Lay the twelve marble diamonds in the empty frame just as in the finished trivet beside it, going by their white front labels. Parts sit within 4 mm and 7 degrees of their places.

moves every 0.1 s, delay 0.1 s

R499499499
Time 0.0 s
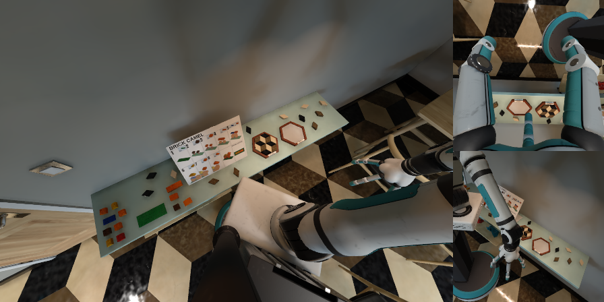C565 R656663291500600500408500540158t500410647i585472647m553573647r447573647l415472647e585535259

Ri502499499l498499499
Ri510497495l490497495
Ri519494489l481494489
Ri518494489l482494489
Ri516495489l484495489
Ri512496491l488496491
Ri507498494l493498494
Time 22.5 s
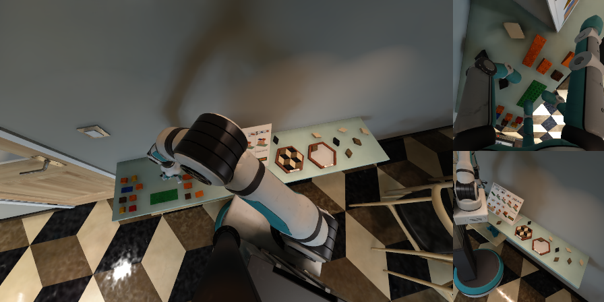C565 R435700311501600500478501402048t500468633i609465633m519526633r481526633l388464630e495561278

R447535508500486501500
R452531507500486501500
R460527506501487501500
R470520504501490502500
R480514503500493502500
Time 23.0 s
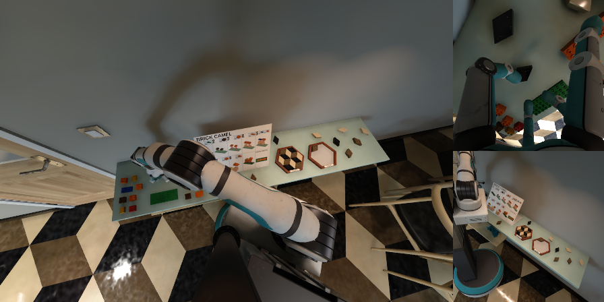C565 R408718314501600501507501400048t500468633i609465633m519526633r481526633l388464630e480588280

R490507502
hold
hold
hold
R501499501500500500500
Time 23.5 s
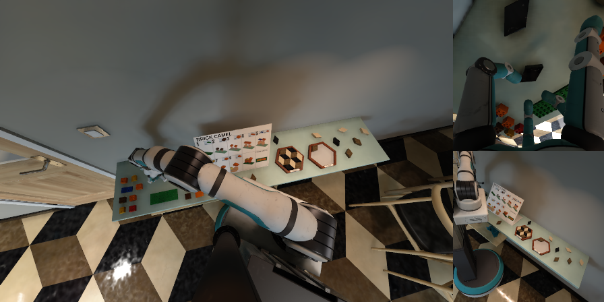C565 R403721315500600500511500401048t500468633i609465633m519526633r481526633l388464630e477595281

R501500501
R504506501
R506513501
R505519501
R502520500
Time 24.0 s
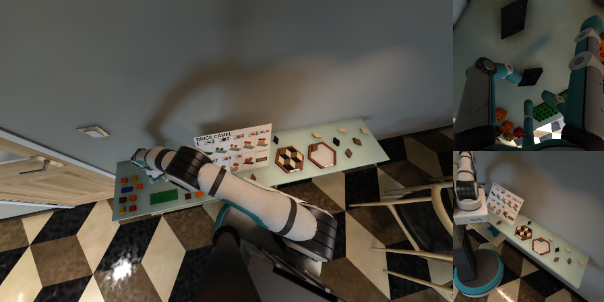C565 R404725316500600500511500401048t500468633i609465633m519526633r481526633l388464630e477597281

R501518500
R501513500
R502508500
R501504499500500500500
hold
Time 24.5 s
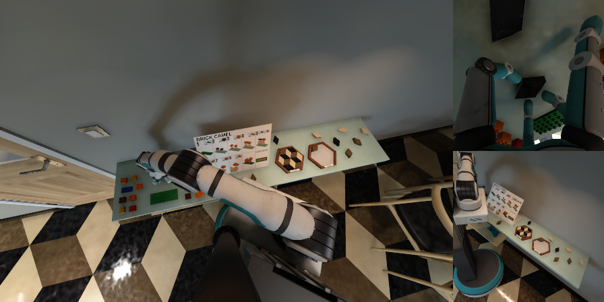C565 R405733316500600500511500401048t500468633i609465633m519526633r481526633l388464630e476604282

hold
R502499500
Rt500503500i504498496m498497500r502498500
R501499500t500505500m497496500r503496500
Rt500504500r503496500
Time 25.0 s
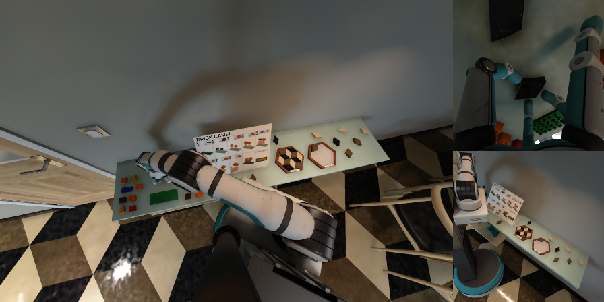C565 R405733316500600500511500401046t500469633i609465633m518525633r482525633l388464630e476604282

Rm497495500r503496500
Rt500501500m497495500r503496500
Rt500504500i503499497m497495500r503496500
Rt500506500m496495500r503496500
Rm498498500r502498500
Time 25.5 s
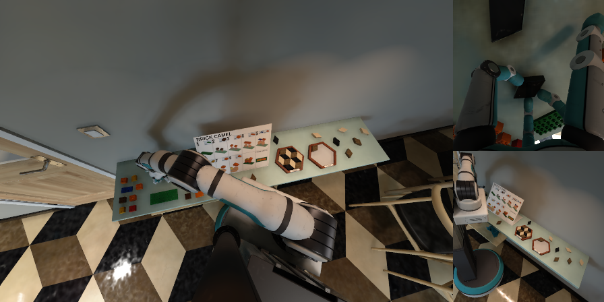C565 R405733316500600500511500401033t500474633i610464632m514519633r486519633l388464630e476604282

Rt500503497i502500498m497497497r502497497l501500501
Ri501500499m497496496l503501503
Ri499500500l504501504
Rm498497497l505502504
hold
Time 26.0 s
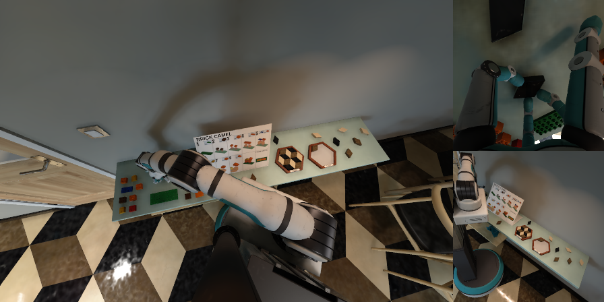C565 R405733316500600500511500401032t500474632i607465634m514518633r486519633l390464632e476604282

hold
Ri503499497r503497498l502500501
Rt500504498i503499498l502500502
R503499500m497496498r503496498l503501503
Rt500505497i502500498m497496497r503495497l504501503
hold
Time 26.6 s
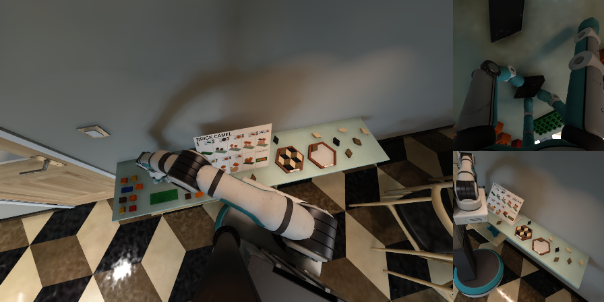C565 R405733316500600500511500401032t500474632i607465635m514518633r486519633l396466636e476604282

Rt500506497i498501502m496495497r504495497
R501499500t500507496i495502504m496494496r504494496l503501502
R501498500
R501492500t500508495i497501502m495494495r505493495l504501502
R502485500i498500501m495493495l504501502
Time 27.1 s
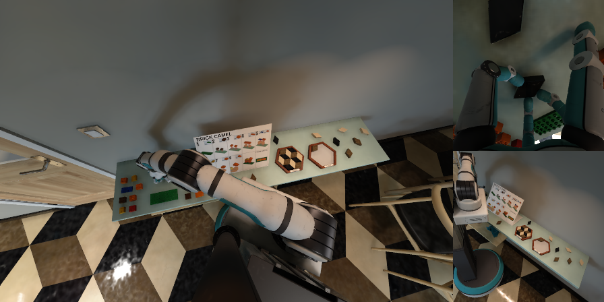C565 R405733316500600500511500401032t500474632i602467638m514518633r486519633l400467639e476604282

R506475498t500509495i497501502r506493495l503501502
R513469494i496501502m494492494r506492494l503501502
R523463489t500510494i496501503l503501502
R535463484i496501502r506491494l503501502
R544464480t500511493i496501502m493491493r507491493l503501502
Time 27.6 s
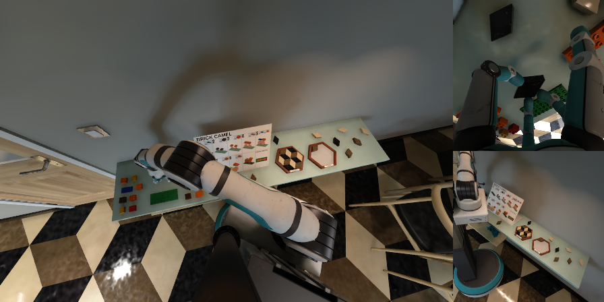C565 R410720313500600500511500401032t500474633i598468640m514518633r486519633l405469642e479588281

R550466478i497501501l503501502
R553467478t500512492i496501502r507490493l503501501
R555469479i495502502l502501501
R556470484
R557469490i497501502l502501501
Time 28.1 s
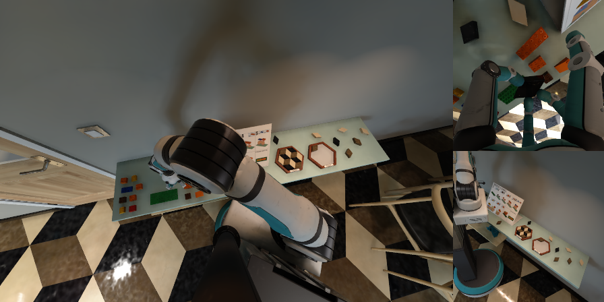C565 R439701301499600501511501401032t500474632i591470644m514518633r486519633l409470644e494559274

R558469497499501499500
R559469503499504499500
R558470511500512499500
R556471517500521499500
R556473522500527499500
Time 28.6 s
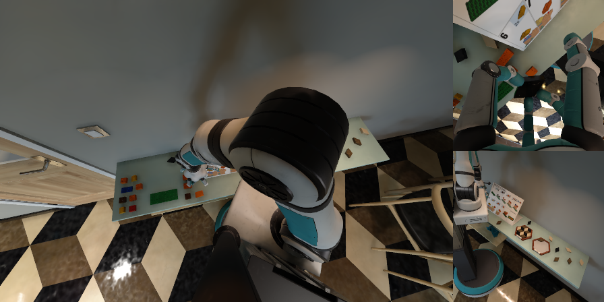C565 R466686301499600500503500400032t500474632i590471645m514518633r486519633l411471645e517540269

R556474524500531499500
R558477524500532499500
R560481522500532499500
R561485519500531499500
R562488517500531499500
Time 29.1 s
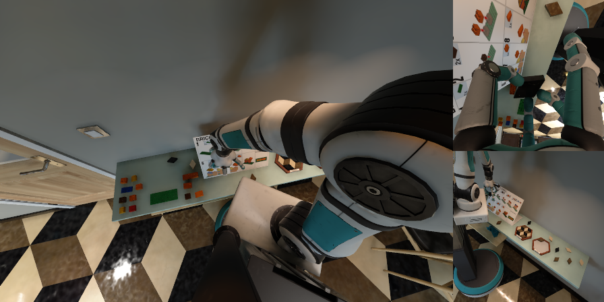C565 R500673314499600500446500416032t500474632i590471645m514518633r486519633l411471645e538531264

R564492516500532499500
R565495514500532499500
R566498512500532499500
R566501511500532498500
R566504510500532498500
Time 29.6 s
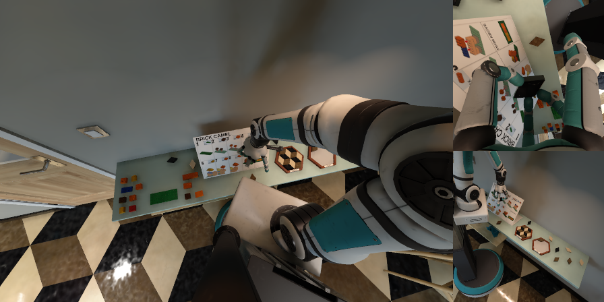C565 R533671321499600500408499460032t500474632i590471645m514518633r486519633l411471645e550529259

R566508510500531499500
R565511509501531499500
R565514509500532499500
R564518509500532499500
R564521508500532498500
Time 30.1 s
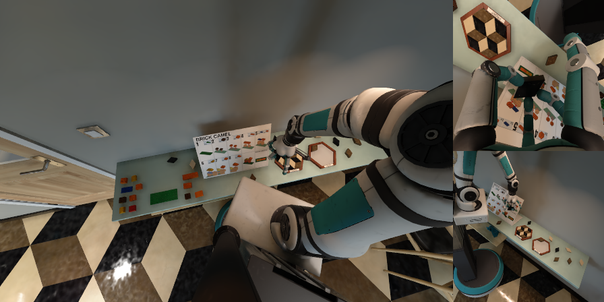C565 R567677325499600500401499516032t500474632i590471645m514518633r486519633l411471645e557530266

R563523508500531498500
R561526508500531499500
R561528508500532499500
R561529507500532499500
R560530507501532499500
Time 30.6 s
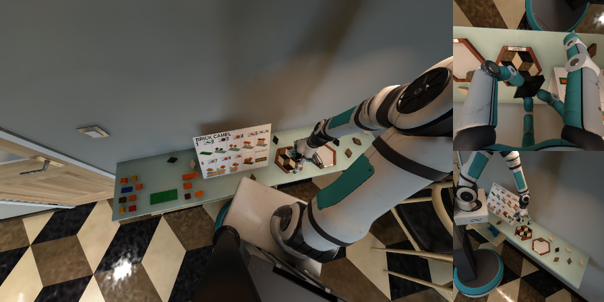C565 R598690329499600499426500568032t500474632i590471645m514518633r486519633l411471645e573538282

R560530507501532499500
R560530506500531499500
R560530506500531499500
R559530507500532499500m493492494r507489492
R558529506500532499500
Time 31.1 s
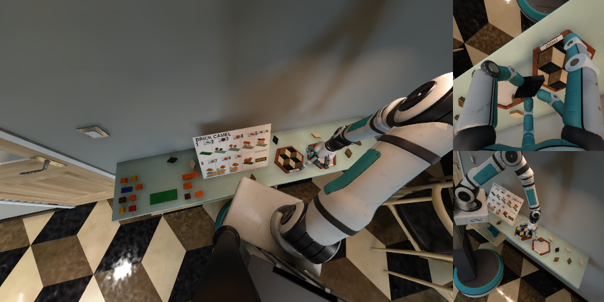C565 R629706332499600500475500597032t500474632i590471645m514518633r486519633l411471645e594554293

R553526505500531499500
R545522504500529499500
R533517504500522499500
R522511502500514499500
R511505501501507499500
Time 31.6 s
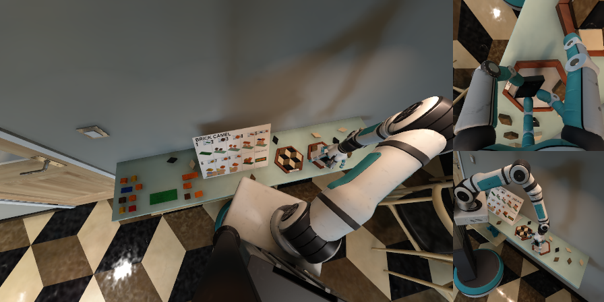C565 R651718335499600500522501598032t500474632i590471645m513518633r486519633l411471645e609571296

hold
hold
R500499499
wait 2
R499499499
R498499499
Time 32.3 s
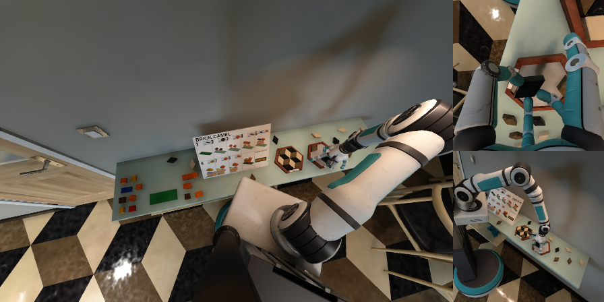C565 R654720335500600500528500596032t500474632i590471645m513518633r486519633l411471645e611573296

hold
hold
hold
R499504498
R498509497499501500500
R498513497
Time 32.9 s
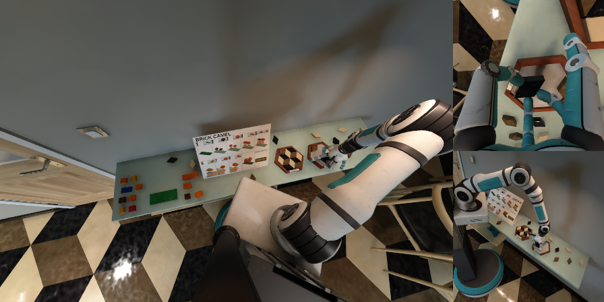C565 R654721335500600500528500596032t500474632i590471645m513518633r486519633l411471645e611573296

R499514498
R500513499
R500512499
R500509499
R499507499
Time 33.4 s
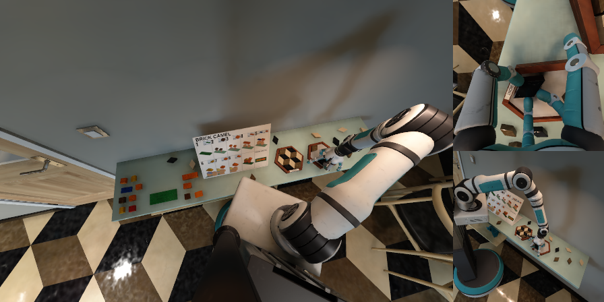C565 R654728335500600499529501596032t500474632i590471645m513518633r486519633l411471645e613579298

R499503498
R499501497t500509494m495493496r506492493
R499500497t500503498m498498499r502497498
R499501498t500499500m500501500r500501500
Rr499501500
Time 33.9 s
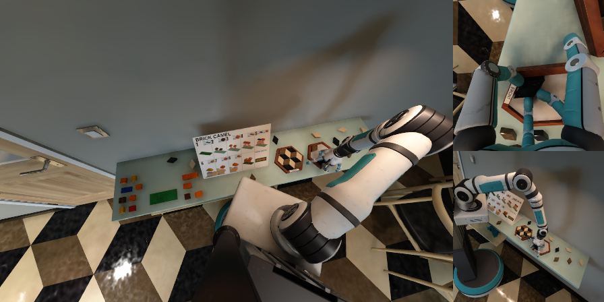C565 R653730334500600499529501596032t500474632i590471645m513518633r486519633l411471645e614580298

Rt500498500m501501500
Rt500498500i502500499m502502500r498502500l498500499
Rt500496500m503503500r498503500
Rt500494502i511496494m505507500r496506500l489496494
Rt500496501i513495492l485495491
R500498499t500498500i516494489l485495490
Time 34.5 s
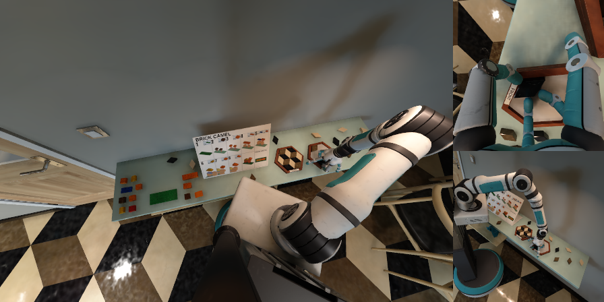C565 R653731334500600499529501596038t500471632i591471645m515521633r484521633l409471644e614581299

R500493499i513496490l488496491
R498486499l491497492
R490479498i505499495l494498495
R479476496501500500500i503499497l496499497
R465477494l498499498
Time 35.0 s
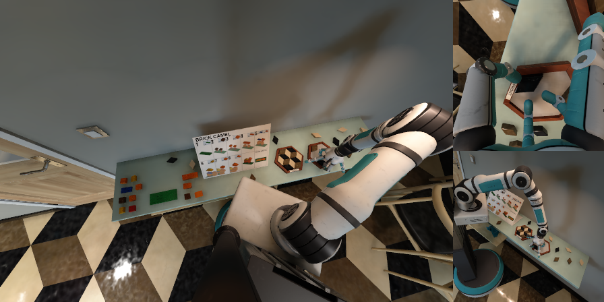C565 R652725333500600499529501596048t500468633i611464631m519526633r481526633l390464631e612576297

R452481492i504499496
R443484491
R439487490
R437489489l498499498
R437490489l498499498
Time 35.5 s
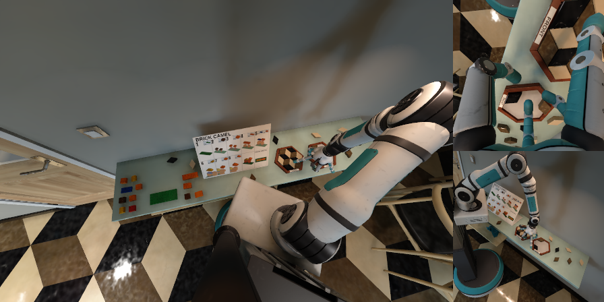C565 R627716330501600500529499596048t500468633i610464632m519526633r481526633l391465633e598561297

R437490489
R437490489l496499496
R437490490
R437490490l497500498
R437490490
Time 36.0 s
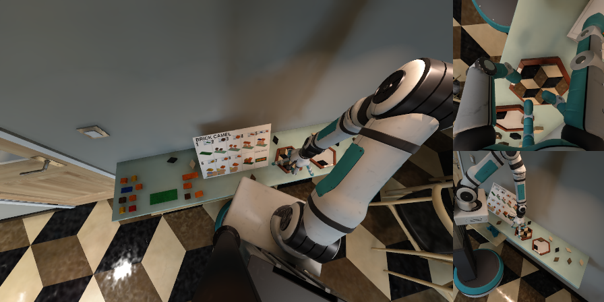C565 R593711325501600500529499596048t500468633i610465632m519526633r481526633l392465633e580551298

R437490490l496499496
R437489490500501501500
R437489491500502501500
R437489492500505501500
R437488491500507501500
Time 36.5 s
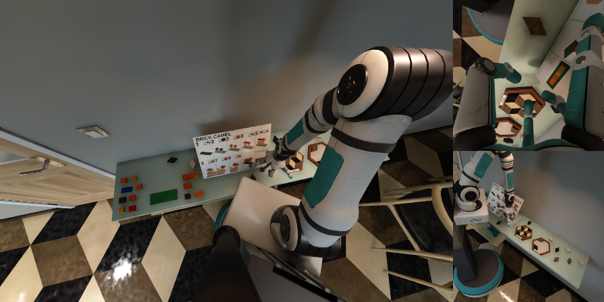C565 R559705320501600500530499595048t500468633i610465632m519526633r481526633l388464630e557544295

R437488491500508501500
R437488492500508501500
R437487493500509501500
R437487493500509502500
R437487492500508502500
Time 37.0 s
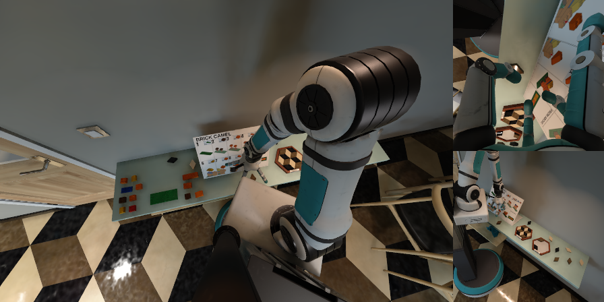C565 R526699316502600501544499590048t500468633i610465632m519526633r481526633l388464629e537540286

R437486492500508501500
R436485493500508501500
R436485494500508501500
R437486493499509501500
R437486493499509501500
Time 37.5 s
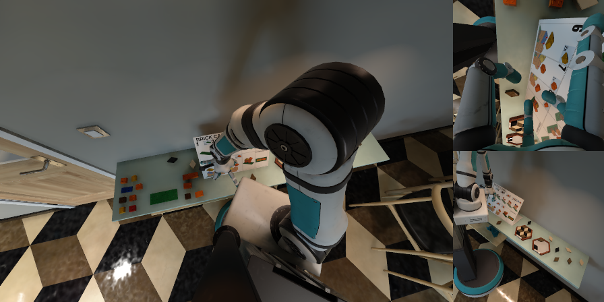C565 R492692312501600501557498582048t500468633i610465632m519526633r481526633l387464629e525539277

R436487494500508501500
R436489496500508501500
R437497500500508501500
R439507506499508501500
R446522515498508499500
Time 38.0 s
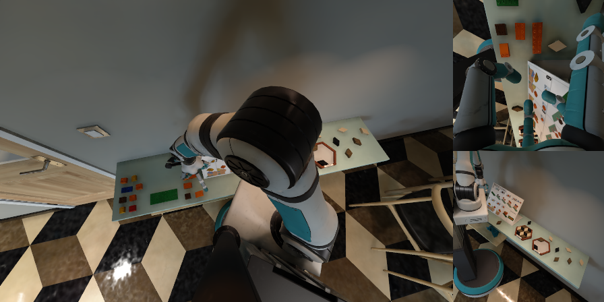C565 R458687310501600501569499573048t500468633i610465632m519526633r481526633l387464629e511545274

R455534523496508496500
R469544529495508494500
R481549531495508494500
R490547529496508494500
R495540525497508494500
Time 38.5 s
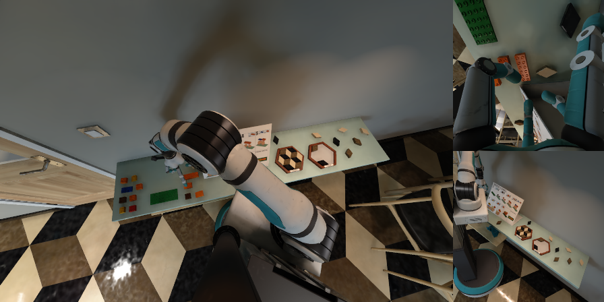C565 R437706321510599493579497561048t500468633i610465632m519526633r481526633l387464629e492571286

R498530519496506494500
R499521513496503495500
R499510507498502497500
hold
R501499499
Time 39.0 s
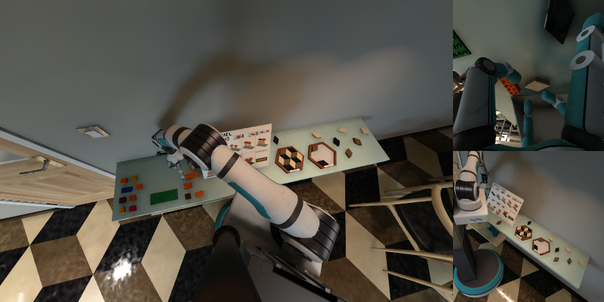C565 R435721330519597485584492554048t500468633i610465632m519526633r481526633l387464629e486593294

hold
hold
R501499500
hold
R502498500
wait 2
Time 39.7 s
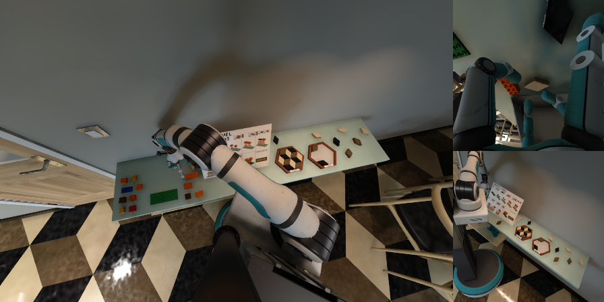C565 R435721330519597485584492554048t500468633i610465632m519526633r481526633l387464629e486593294

hold
R502504500
R502509500
R501513500
R500513500
R501512499
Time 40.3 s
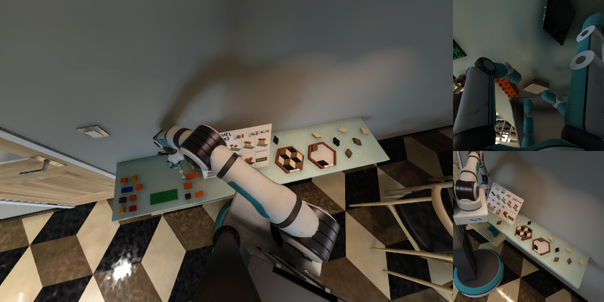C565 R435724331519597485584492554048t500468633i610465632m519526633r481526633l387464629e485595295

R501509499
R501505499
R501501499
R500500495
R500499491
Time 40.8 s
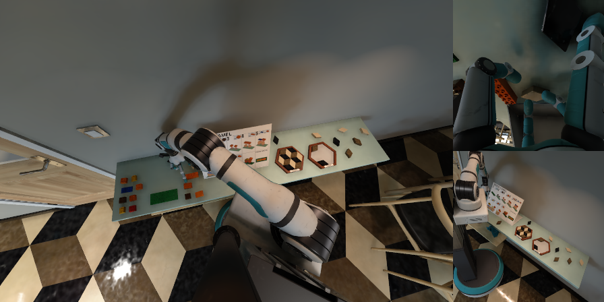C565 R435729331519597485584492554048t500468633i610465632m519526633r481526633l387464629e485599296

R499499486
R498498483i502499498
R498499480
R497499479i504498496
R498499480i503498497
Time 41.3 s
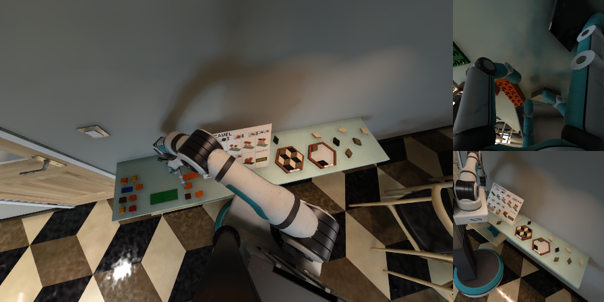C565 R434729323519597485584492554048t500468633i611465632m519526633r481526633l387464629e483596292

R498499482
R498499485i502499498
R499499488i499500500
Ri499500500
Ri499500500
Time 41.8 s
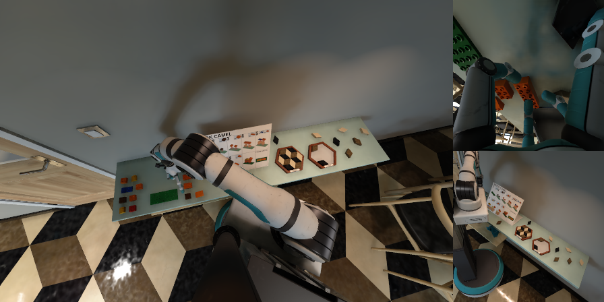C565 R433729315519597485584492554048t500468633i614463628m519526633r481526633l387464629e482593288

R502495501
R502491502i500500501
R501488501502499503500
R500487500504498505500i500500501
R495486502504493507500
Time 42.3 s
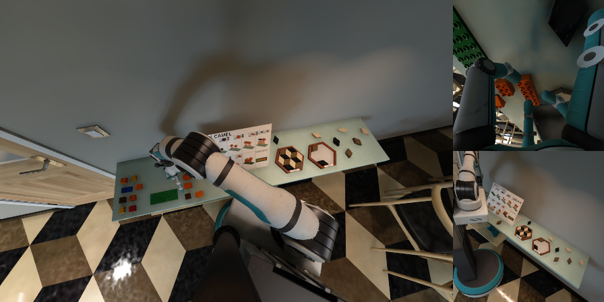C565 R433726315517597486584493554048t500468633i613463629m519526633r481526633l387464629e482590288

R489487505503486508500
R486491507503479508500
R487495506503474508500
R487498506504472508500
R486499507504472507500
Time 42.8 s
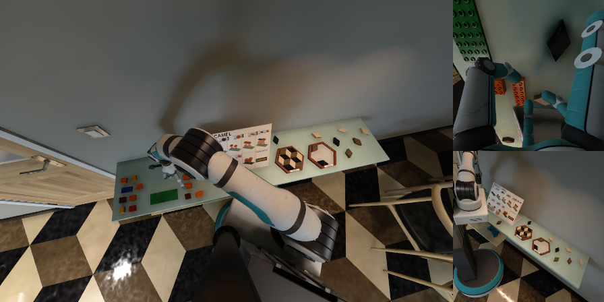C565 R427721318507600494569499573048t500468633i613463629m519526633r481526633l387464629e484584286

R485500507502472504500
R485500508501472502500
R485500507500472501500
R486500507500472500500
R486500506500472500500
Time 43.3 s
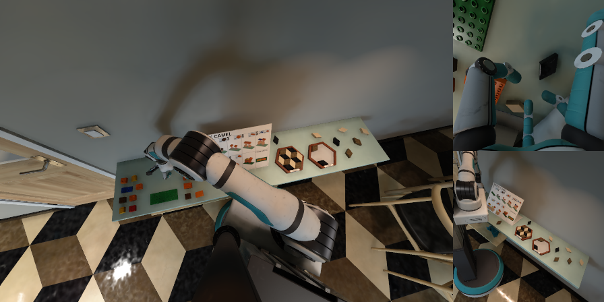C565 R418721322500600500518500598048t500468633i613463629m519526633r481526633l387464629e482587286

R486500507500472500500
R486500507500474500500
R487501507500477501500
R492500504500486501500
R498499501
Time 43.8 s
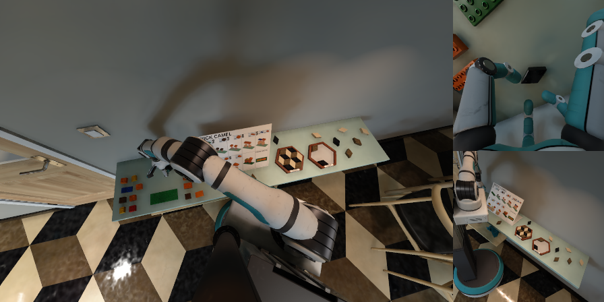C565 R410722326500600500469500595048t500468633i613463629m519526633r481526633l387464629e480595287

hold
hold
R500506500501507500500
R498513501501513500500
R499518500500511500500
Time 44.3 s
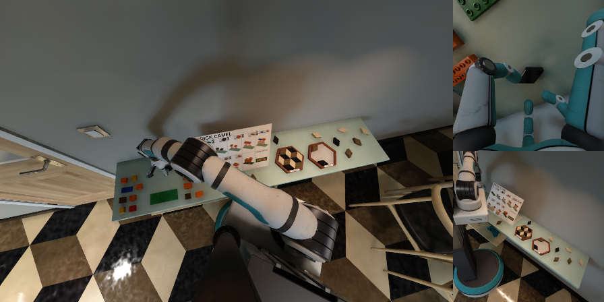C565 R409723327500600500468500595048t500468633i613463629m519526633r481526633l387464629e480597287

R500518500
R501516499
R501512500
R501507500
R502504500
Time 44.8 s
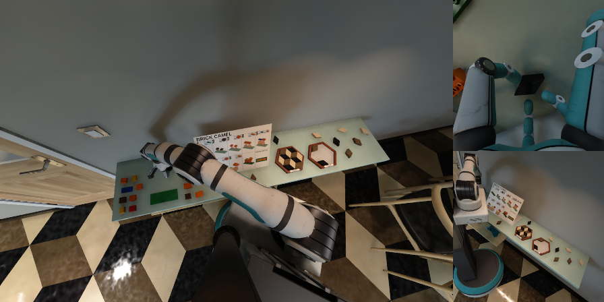C565 R408732327500600500478500598048t500468633i613463629m519526633r481526633l387464629e479605287

R501501499
hold
Rt500501500m499499500r501499500
Rt500505500m497496500r503496500
hold
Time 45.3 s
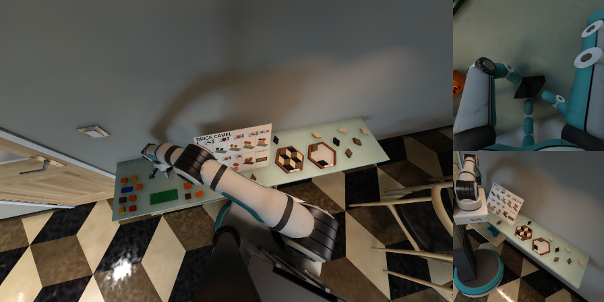C565 R408733327500600500478500597047t500468633i613463629m519526633r482525633l387464629e478606288

Rt500503500r503496500
Rm497495500r503495500
Rt500503500m497495500r503495500
Rt500506500m497495499r503495499
Rm496495499r504495499
